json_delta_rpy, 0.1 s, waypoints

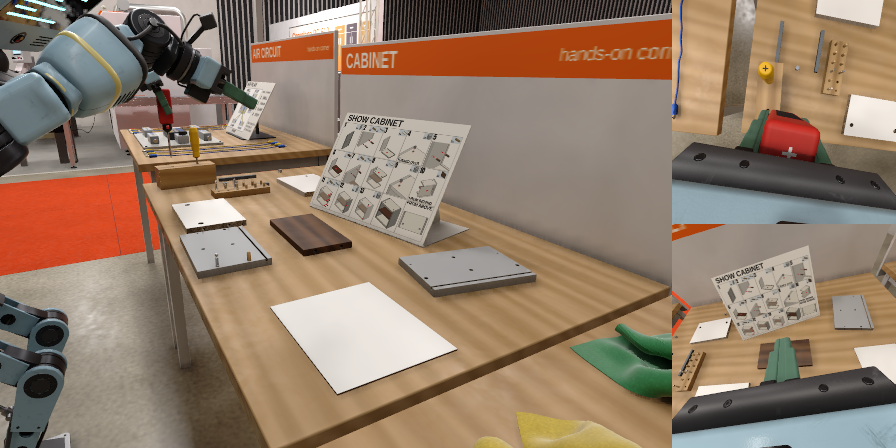R 593 -389 1083, 86 7 -50, 9 -100 0, 0. L 537 291 1020, 35 -3 -94, -7 -100 1, 42. Base. Camera 322 -1230 1139, 46 83 -33, 88 -48 1

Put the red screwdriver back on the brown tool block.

{"right": {"position": {"x": 0.2, "y": 0.2, "z": -1.2}}, "left": {"position": {"x": 6.3, "y": 30.1, "z": -8.3}, "rotation": {"roll": 0.0, "pitch": 0.0, "yaw": 6.5}, "grip": 0.29}, "base": {"forward": 0.3, "left": -0.1, "turn_left": 0.0}}
